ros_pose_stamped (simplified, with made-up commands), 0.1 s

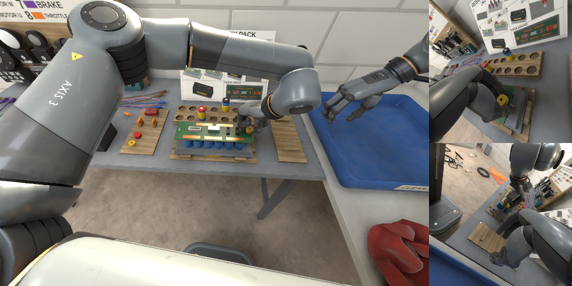R 532 -305 174, 0 0 -100, -10 99 0, 42, tips 17 18 124, 26 76 125, 6 76 125, -13 40 67. L 508 -48 108, -1 0 -100, -64 -77 1, 25, tips 17 -25 124, 25 -67 125, 6 -66 124, -14 -43 56. Base. Head 9 52. Camera 125 12 495, 61 10 -78, 16 -99 0
right_pose: {position: {x: 0.5322, y: -0.3051, z: 0.1737}, orientation: {x: -0.052, y: 0.999, z: 0.001, w: 0.001}}
right_gripper: {position: 0.0421}
right_thumb: {thumb_x: 0.0165, thumb_y: 0.0176, thumb_z: 0.1236}
right_index: {index_x: 0.0262, index_y: 0.0763, index_z: 0.1251}
right_middle: {middle_x: 0.0056, middle_y: 0.0761, middle_z: 0.1250}
right_ring: {ring_x: -0.0131, ring_y: 0.0399, ring_z: 0.0667}
left_pose: {position: {x: 0.5083, y: -0.0484, z: 0.1076}, orientation: {x: 0.941, y: -0.339, z: -0.004, w: 0.004}}
left_gripper: {position: 0.0250}
left_thumb: {thumb_x: 0.0169, thumb_y: -0.0252, thumb_z: 0.1237}
left_index: {index_x: 0.0254, index_y: -0.0674, index_z: 0.1247}
left_middle: {middle_x: 0.0056, middle_y: -0.0659, middle_z: 0.1244}
left_ring: {ring_x: -0.0136, ring_y: -0.0429, ring_z: 0.0563}
base: {forward: 0.0000, left: 0.0000, turn_left: 0.000}
head: {pan: 0.158, tilt: 0.901}

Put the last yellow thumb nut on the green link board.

right_pose: {position: {x: 0.5323, y: -0.3050, z: 0.1738}, orientation: {x: -0.052, y: 0.999, z: 0.001, w: 0.001}}
right_gripper: {position: 0.0422}
right_thumb: {thumb_x: 0.0166, thumb_y: 0.0168, thumb_z: 0.1236}
right_index: {index_x: 0.0261, index_y: 0.0763, index_z: 0.1250}
right_ring: {ring_x: -0.0133, ring_y: 0.0399, ring_z: 0.0659}
left_pose: {position: {x: 0.5086, y: -0.0486, z: 0.1077}, orientation: {x: 0.941, y: -0.339, z: -0.003, w: 0.004}}
left_gripper: {position: 0.0371}
left_thumb: {thumb_x: 0.0169, thumb_y: -0.0202, thumb_z: 0.1237}
left_index: {index_x: 0.0262, index_y: -0.0738, index_z: 0.1247}
left_middle: {middle_x: 0.0056, middle_y: -0.0732, middle_z: 0.1244}
left_ring: {ring_x: -0.0136, ring_y: -0.0399, ring_z: 0.0623}
